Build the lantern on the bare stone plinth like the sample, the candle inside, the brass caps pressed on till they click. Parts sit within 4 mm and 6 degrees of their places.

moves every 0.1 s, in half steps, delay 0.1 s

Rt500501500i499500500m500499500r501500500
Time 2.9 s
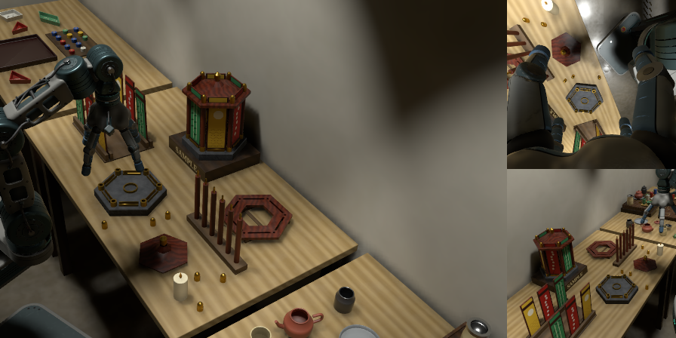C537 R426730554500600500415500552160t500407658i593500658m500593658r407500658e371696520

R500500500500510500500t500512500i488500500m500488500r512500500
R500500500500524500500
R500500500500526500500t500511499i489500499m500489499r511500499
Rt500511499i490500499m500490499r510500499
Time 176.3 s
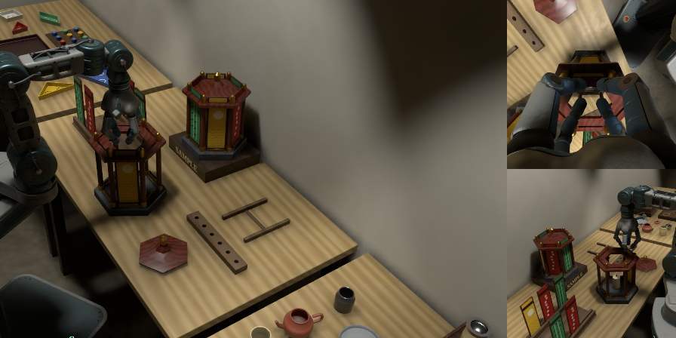C537 R420749607500600500424500565031t500475657i525500658m500525658r475500658e361684566

R460496575500530500500
R454498585500532500500e517500519
R451500591500530502500e522498526
R450502594500530502500
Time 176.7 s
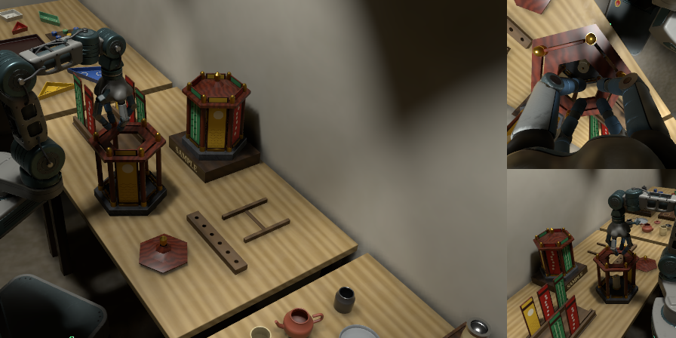C537 R411749625500600500440500580031t500475657i525500658m500525658r475500658e364684570

R448502594500530500500
R448502594500530500500
R448502594502530500500
R450500594502530501500
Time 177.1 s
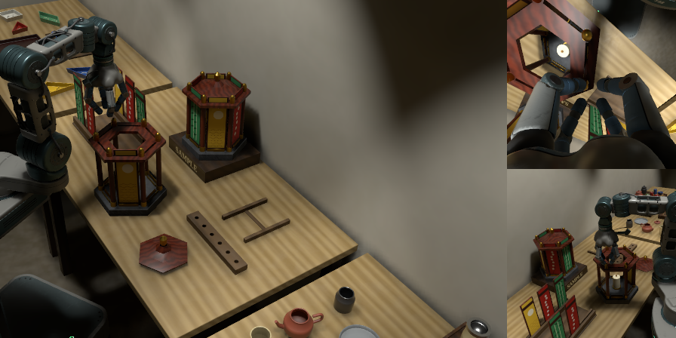C537 R400749645500600499460501591031t500475657i525500658m500525658r475500658e369684580

R450500594502530501500
R450502594500530500500
R448502594500530500500
R448502594502530500500
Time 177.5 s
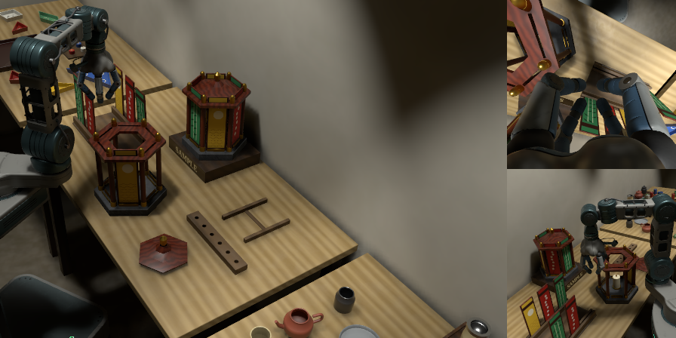C537 R389749665500600499481501598031t500475657i525500658m500525658r475500658e371684596

R451502591502532500500
R459504579502534500500
R464508566502534500500
R471508552502528501500
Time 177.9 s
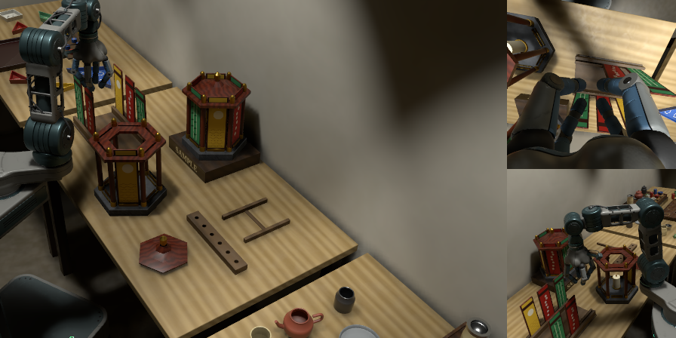C537 R380750682501600499505501600031t500475657i525500658m500525658r475500658e370685611

R474512547502520501500
R471526554500510500500
R469538559500504500500
R477540544
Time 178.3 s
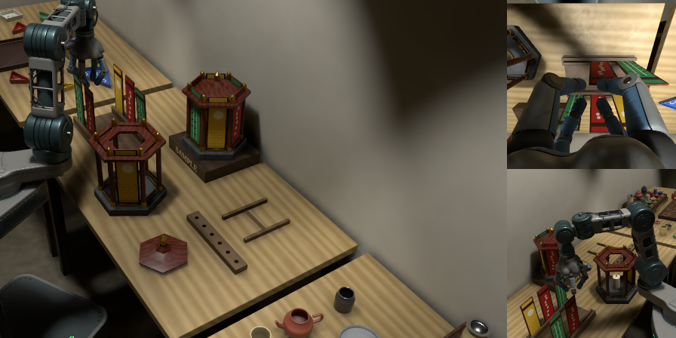C537 R374755694500600499515501599031t500475657i525500658m500525658r475500658e368686622

R490532519
R497518503
hold
R500500500
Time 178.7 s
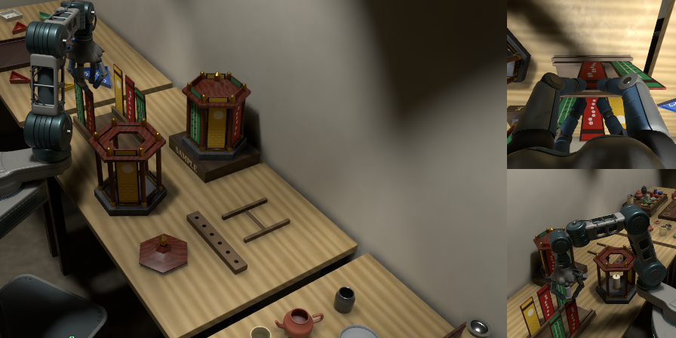C537 R373760697500600500515500599031t500475657i525500658m500525658r475500658e368687625

hold
hold
R500512500
R498524500t500504500i495500500m500494500r505500500
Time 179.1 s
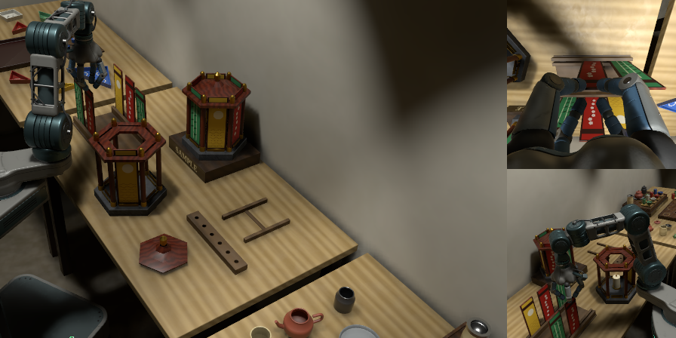C537 R373760696500600500515500599031t500475657i525500658m500525658r475500658e368687625

R498530500e507508503
R498526500t500504500i495500500m500494500r505500500
R500516500t500504500i495500500m500494500r505500500
Rt500504500i495500500m500494500r505500500
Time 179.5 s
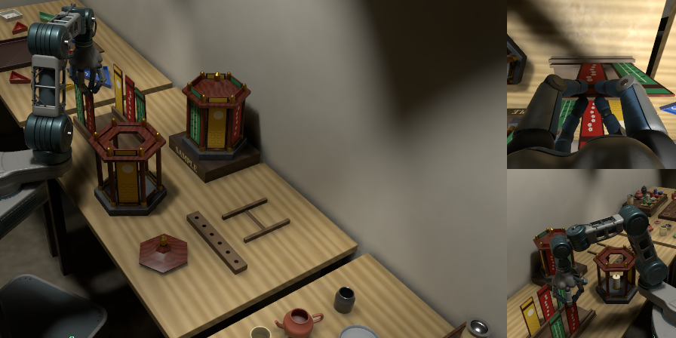C537 R373766696500600500515500599020t500480657i520500658m500519658r480500658e369688626

Rt500505500i495500500m500494500r505500500
Rt500505500i495500500m500494500r505500500
Rt500505500i499500500m500499500r505500500
Rt500499500r503500500
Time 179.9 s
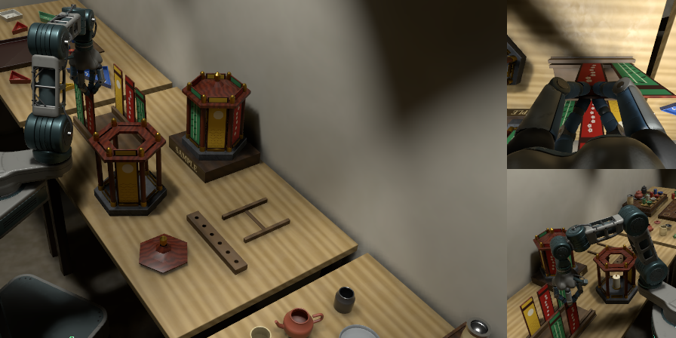C537 R372766697500600500515500599011t500485658i516500658m500514659r485500658e369688626

Rt500508495i485500492m500484491r513500492
R500492500t500517489i472500482m500471481r526500482
R500478500t500523485i464500474m500463473r534500474
R501454498i466500475m500465474r532500476
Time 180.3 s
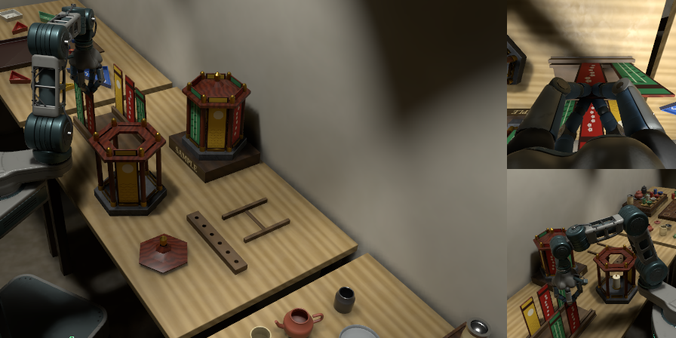C537 R372764697500600500515500599006t500487656i513500657m500512657r488500656e369688625

R505428497t500521487r531500477
R514412491500502500500i467500476
R529406483500506500500
R546408475500514500500
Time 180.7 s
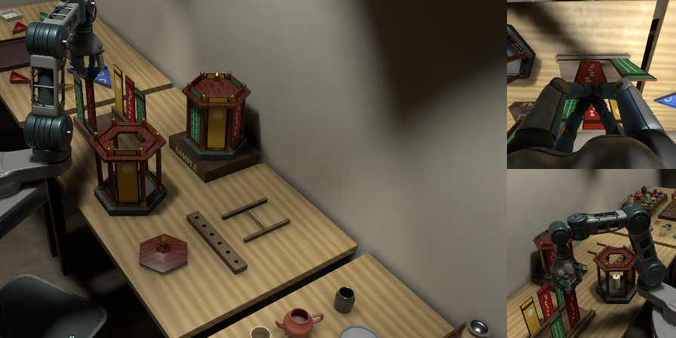C537 R376747695500600501517499599005t500487655i513500657m500511657r488500656e369686623

R554412469498524500500e498492492
R558418466498530500500e499494496
R560422466498530500500
R566426458500528498500
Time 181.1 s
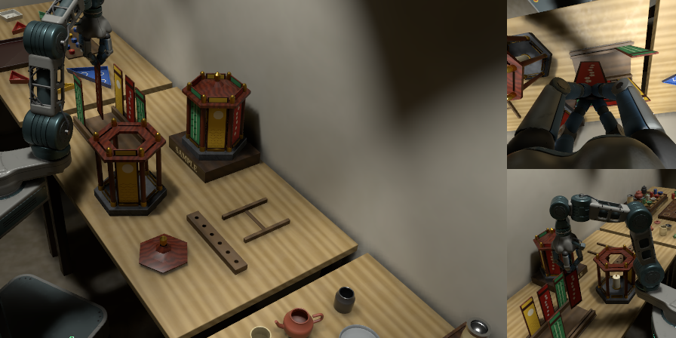C537 R387729688499600500535500594005t500487655i513500657m500511657r488500656e369685621

R568430449500528498500
R564438440500528498500
R560446431500528500500
R555456419504528499500
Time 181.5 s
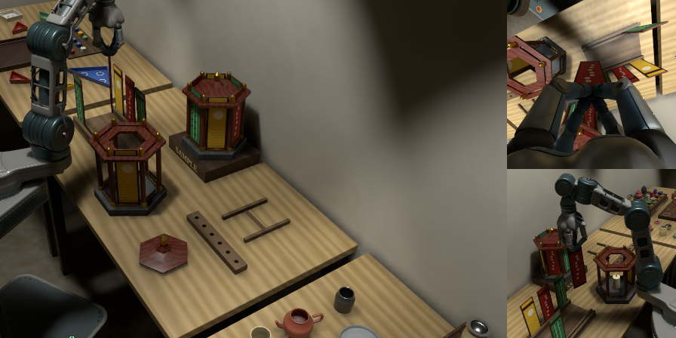C537 R401715675500600501553499585005t500487655i513500657m500511657r488500656e373685618

R549466411505526497500
R543474404505526497500
R539482403505528497500
R538490401503528497500
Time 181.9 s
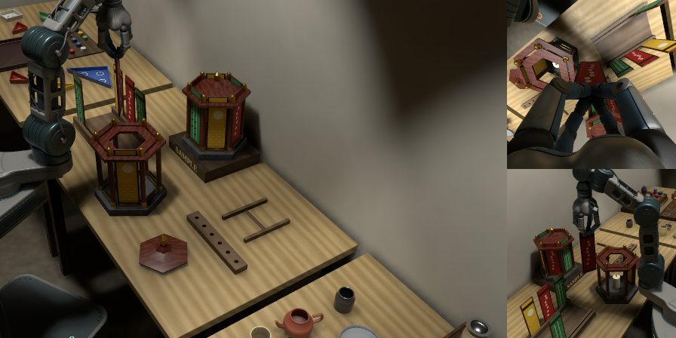C537 R410709655503600506569494572005t500487655i513500657m500511657r488500656e372684604

R538494401501528498500
R541498402500528500500
R541500404498532500500
R539500411498532500500
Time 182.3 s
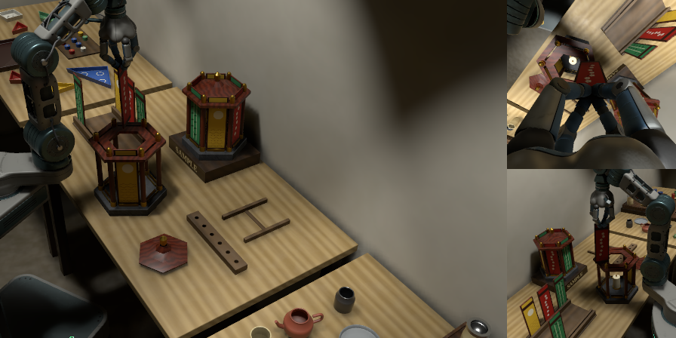C537 R419709634504600506583493556005t500487655i513500657m500511657r488500656e369684593

R534500424498530499500e501500471
R536498432498524499500
R544498432498516499500t500520488m501466474
R546500440498510499500
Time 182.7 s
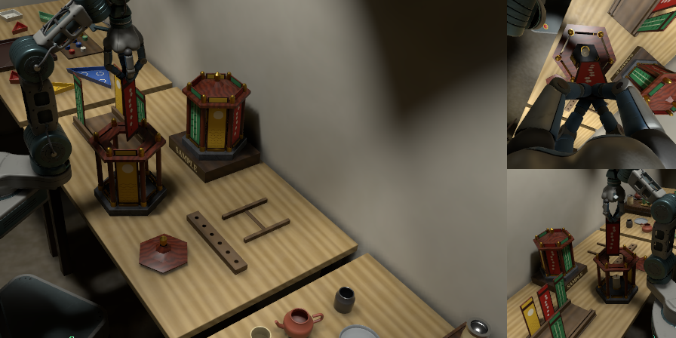C537 R427708618505600504591493540005t500487655i513500657m500511657r488500656e370684588

R538502460500508498500
R524500480500506500500
hold
hold
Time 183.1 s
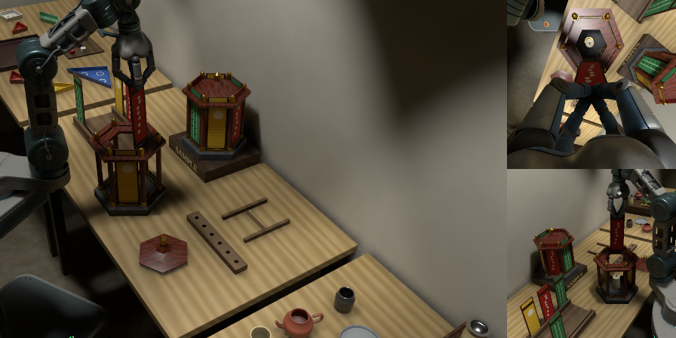C537 R432709612505600504593493536005t500487655i513500657m500511657r488500656e374684587

hold
Ri466500475m501466474
Rm501466474
R506500501500500498500m501466474
R516502498m501466474
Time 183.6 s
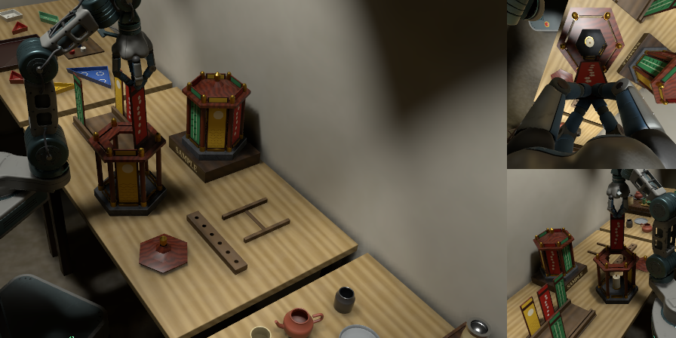C537 R432709613506600504593493537005t500487655i513500656m500511657r488500656e373684587

R524504498498500499500m501466474
R528504498m501466474
R522504499m502466474
R514504499498500500500m502466474
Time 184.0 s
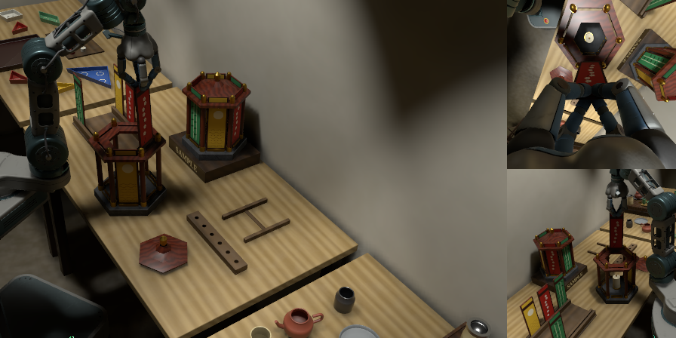C537 R437709612507600503593493537005t500487655i513500656m500511657r488500656e377684588

R508506500m502466474
R509508502499500502500m502466474
R509510502499500504500m502466474
R507512503m502466474
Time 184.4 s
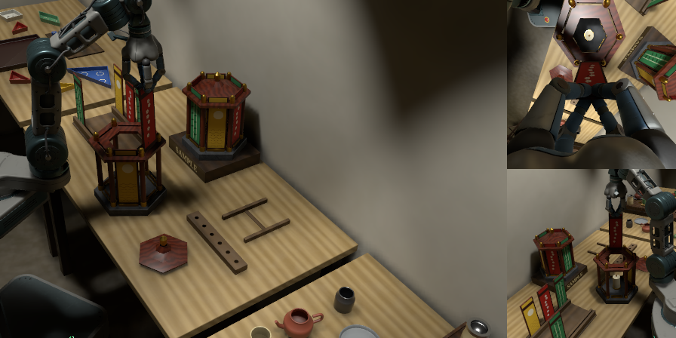C537 R439711612505600501593495537005t500487655i513500656m500511657r488500656e380685589

R504510501m502466474
Rt501519489m502466474
R500500500m502466474
Rm502466474
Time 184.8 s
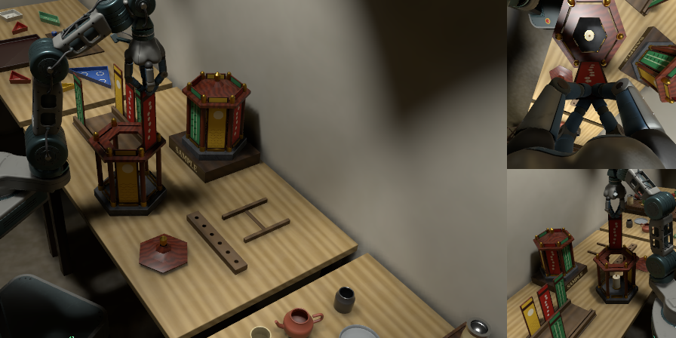C537 R440712612504600501593496537005t500487656i513500656m500511657r488500656e380685589

Rm502466474
R500504500m502466474
R500518500499500502500m502466474
R500538502m502466474
R503560503499500502500m502466474
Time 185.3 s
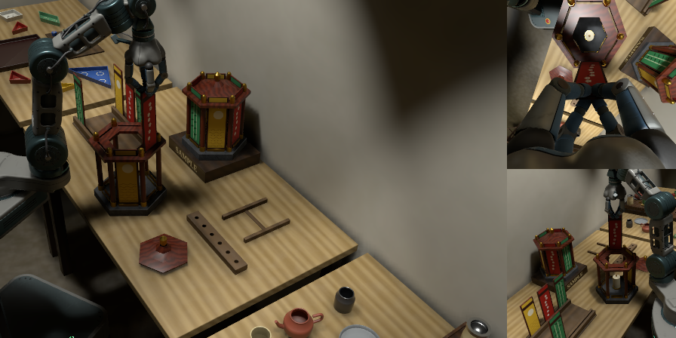C537 R440715612503600501593497537006t500487656i513500656m500511657r488500656e379684589

R504578501499500504500m502466474
R504586501t501519489m502466474
R505588503500500502500t501519489m502466474e492500483
R500582502500500502500t501519489m502466474
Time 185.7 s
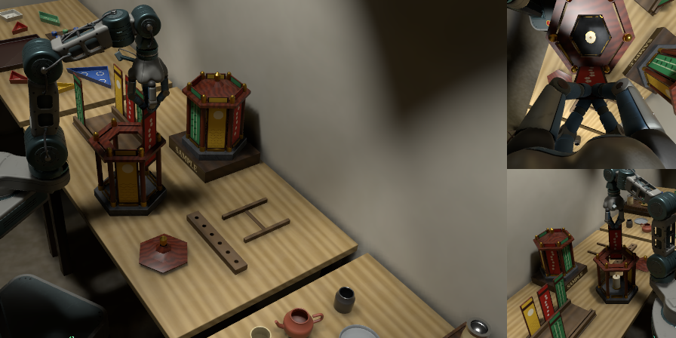C537 R441732613501600500593499537005t500487656i513500656m500511657r488500656e376684586

R500576498t501519489m502465474
R498566499501500498500t501519489m502465474
R496554499501500496500t501519489m502465474
R495546497501500496500t501519489m502466474
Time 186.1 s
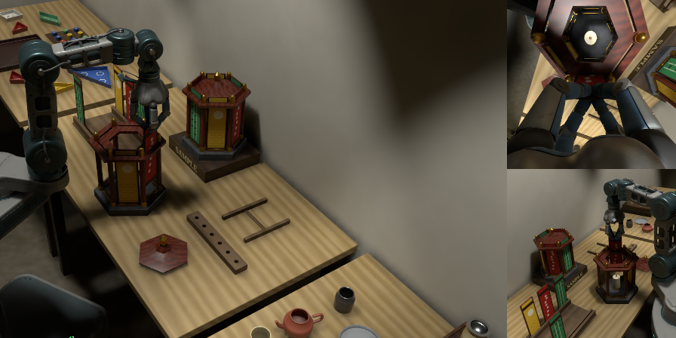C537 R441748613501600500593499537005t500487656i513500656m500511657r488500656e374684584

R495542497501500496500t501519489m502466474
R498540499t501519489m502466474
R498536499t501519489m502465474
R500528500t501519489m502465474
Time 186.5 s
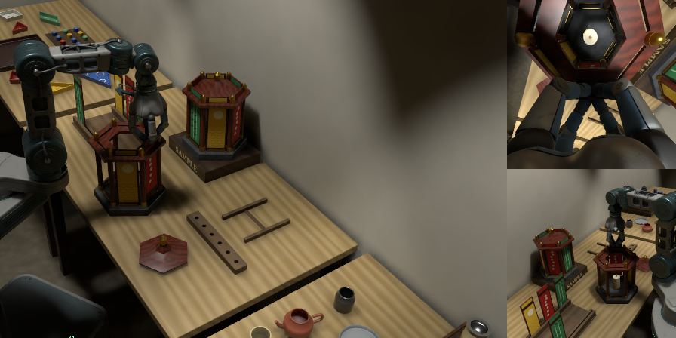C537 R440757613503600501593497537005t500487656i513500656m500511657r488500656e373684583

R500520500t501519489m502465474
Rt501519489m502465474
Rt501519489m502465474
Rt501519489m503465474
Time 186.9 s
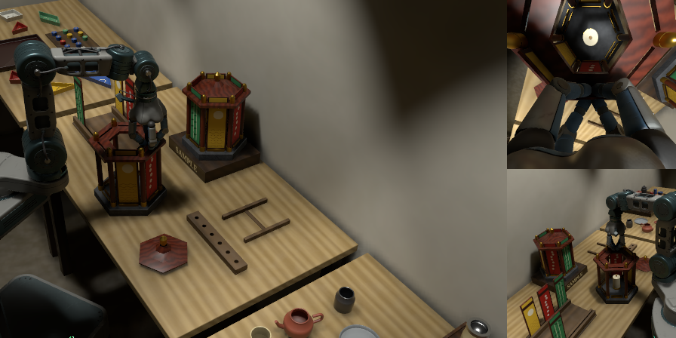C537 R440760612503600501593497537005t500487656i513500656m500511657r488500656e373684583

R500500500t501519489m503465474
Rt501519489m503465474
Rt500510495i481500489m502481489r517500490
Rt500499500i501500500m500501500r499500500
R500498500t500498500i502500500m500502500r498500500
Rt500496500i504500500m500504500r496500500
Rt500493500i507500500m500509500r492500500
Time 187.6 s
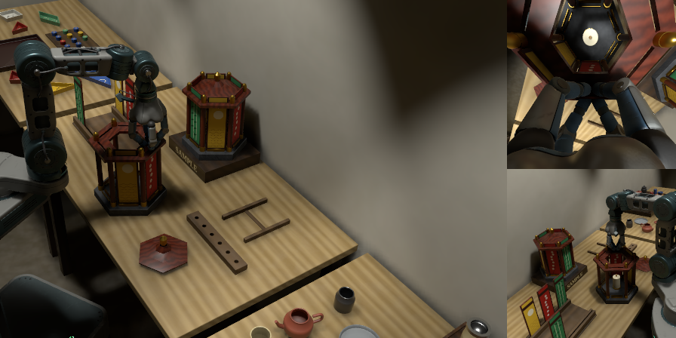C537 R440760612503600501593497537011t500485656i516500657m500514658r486500657e373684583

Rt500491501i508500500m500510499r491500500
Rt500494501i506500500
Rt500498501i503500500m500503500r497500501
hold
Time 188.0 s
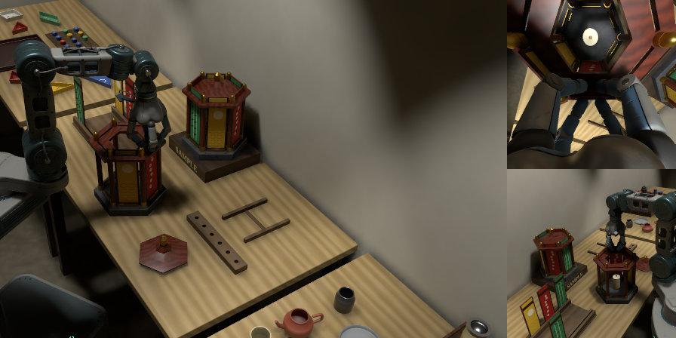C537 R440760612503600501593497537028t500476657i523500657m500523657r477500657e373684583

hold
hold
hold
R500486500t500498500i502500500m500502500r497500500
R499472502500500502500
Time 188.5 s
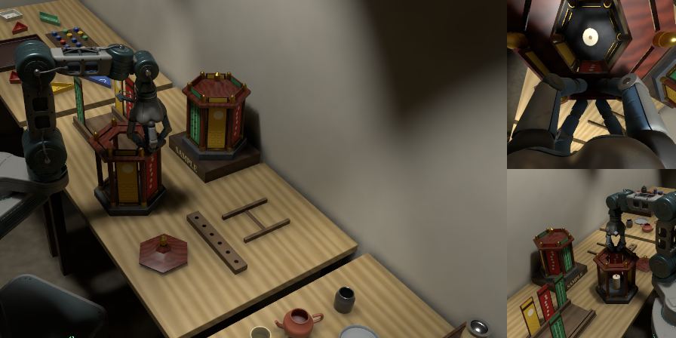C537 R440760612503600501593497537028t500477657i524500657m500523657r477500658e373684583

R497456513499500504500r498500500
R494450526499498504500
R491462539499494502500
R486480546499488502500
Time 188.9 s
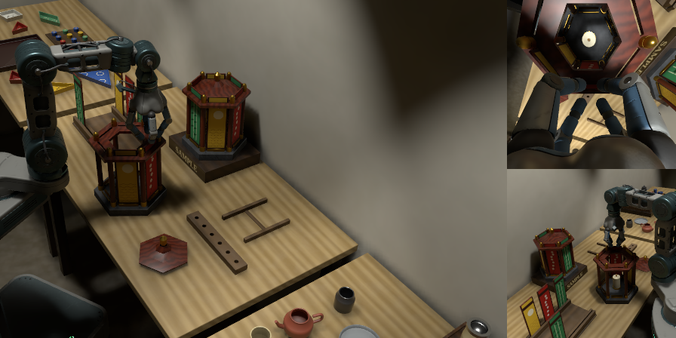C537 R439751616501600501593499538032t500475657i525500657m500525657r475500658e374684586

R485490557499478502500
R482494566500468500500
R478498581500464500500
R473500595500464500500
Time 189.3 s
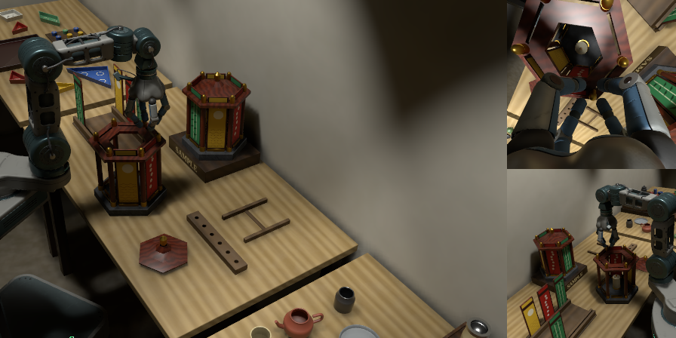C537 R436749629500600500584500554032t500475657i525500657m500525657r475500658e375684591

R473504603500464500500
R473502605502464500500e519504547
R473502603502464500500e520506551
R472502601500464500500e518508558
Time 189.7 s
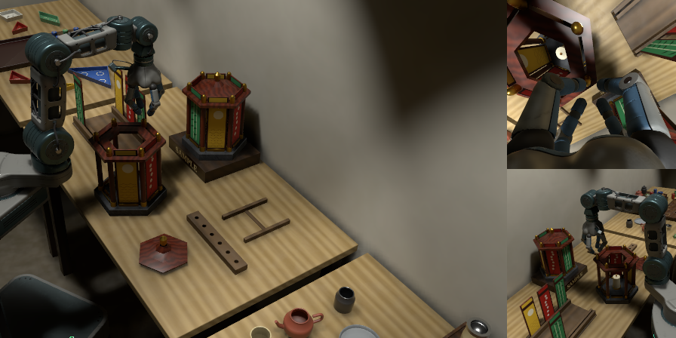C537 R430749651500600500567500574032t500475657i525500657m500525657r475500658e379685602

R471502603500464500500
R472502601500464500500
R475502594502462500500
R476504584502462500500
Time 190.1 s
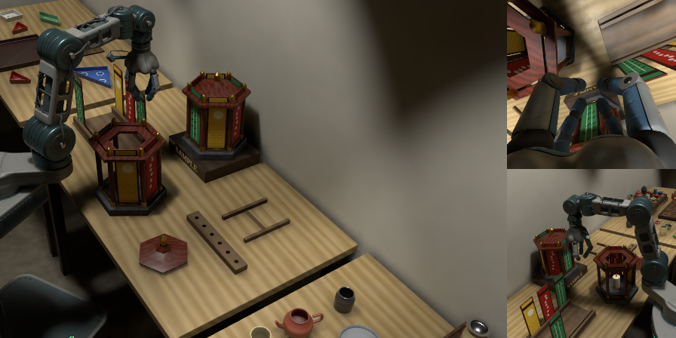C537 R425749672500600499545501589032t500475657i525500657m500525657r475500658e382688617

R481506568502464500500
R484506555502466500500
R489508548500472500500
R490510545500482500500
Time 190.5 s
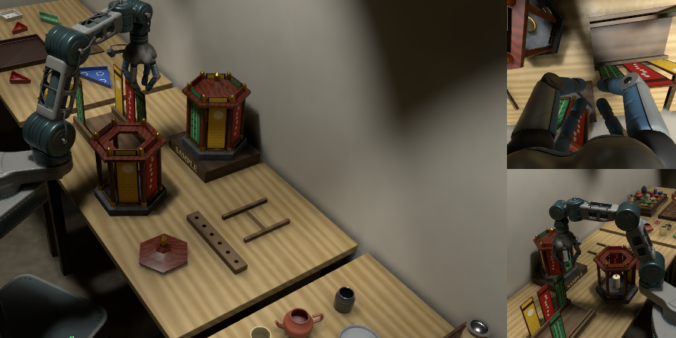C537 R421750686500600500520500598032t500475657i525500657m500525657r475500658e383691626

R486524553500492500500
R483536557
R488540544502500500500
R495534522
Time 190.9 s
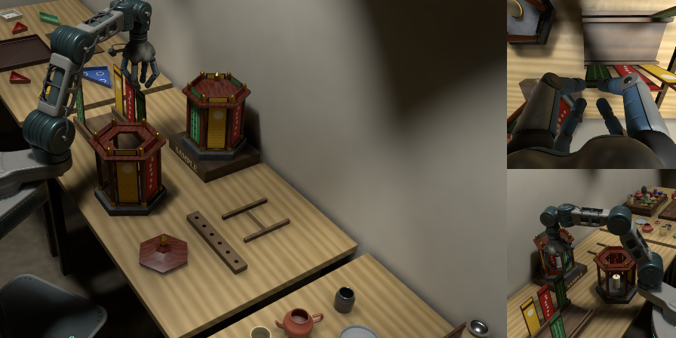C537 R418756697500600499514501599032t500475657i525500657m500525657r475500658e384694635

R499518504
hold
hold
hold
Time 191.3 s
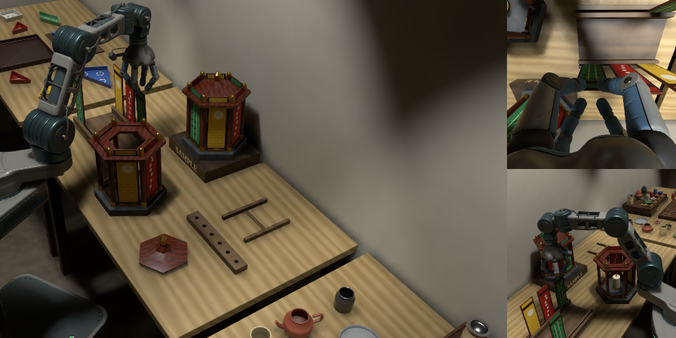C537 R418760699500600500515500599032t500475657i525500657m500525657r475500658e384694635

hold
R500512500
R500524500t500505500i496500500m500495500r506500500
R500530500
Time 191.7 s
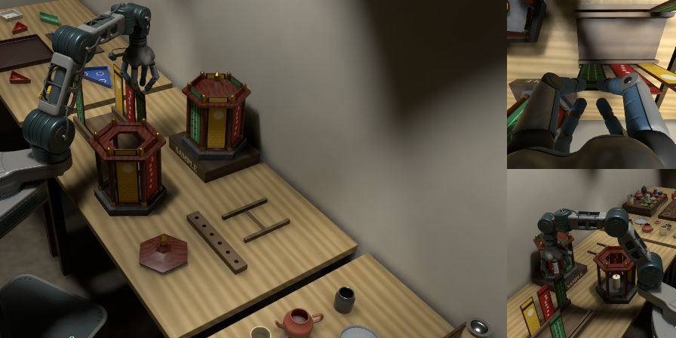C537 R418761699500600500515500599031t500475657i525500657m500525657r475500658e384694635

R500526500t500505500i496500500m500495500r506500500
R500516500t500505500i496500500m500495500r506500500
Rt500505500i496500500m500495500r506500500
Rt500505500i496500500m500495500r506500500
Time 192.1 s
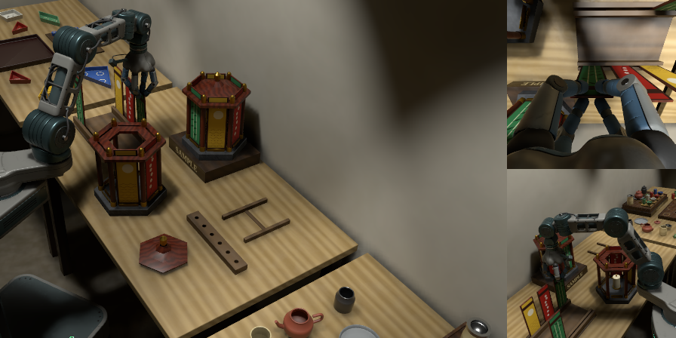C537 R418766699500600500515500599018t500482658i520500657m500519657r482500658e384694635

Rt500505500i496500500m500495500r506500500
Rt500501500i496500500m500495500r501500499
Rt500499500i495500500m500495500r500500499
Rt500502499i499500499m500499499r504500498
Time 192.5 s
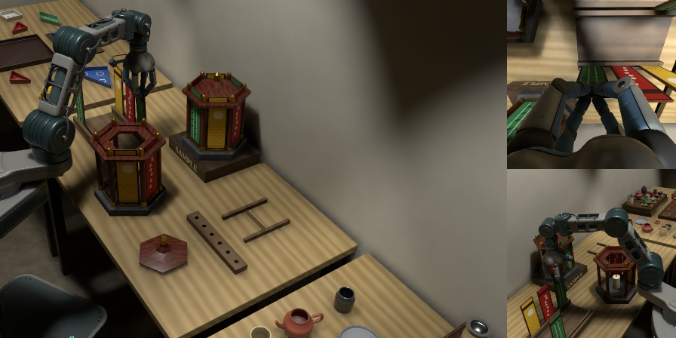C537 R418766699500600500515500599011t500484658i516500658m500514658r485500658e384694635

R500492500t500513494i486500493m500486492r518500491
R500478500t500521488i474500483m500473482r530500481
R501454498t500525484i466500475m500466474r536500474
R504426493i468500476m500467475
